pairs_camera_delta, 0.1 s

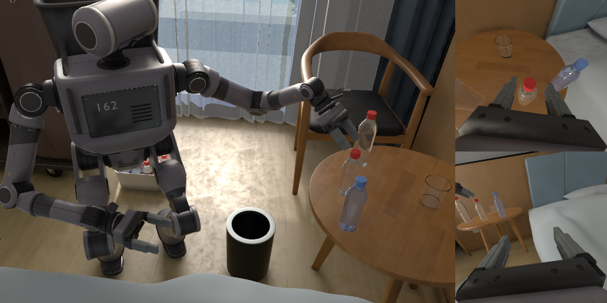R -188 238 1116, 96 20 -18, -26 58 -77, 88. L 393 -34 1263, 59 81 -4, -66 44 -61, 58. Camera 1533, 2 -80 -60

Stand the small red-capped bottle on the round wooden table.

L: position x=-24 y=-31 z=-4 rotation rx=+0.1 ry=-0.1 rz=+0.1
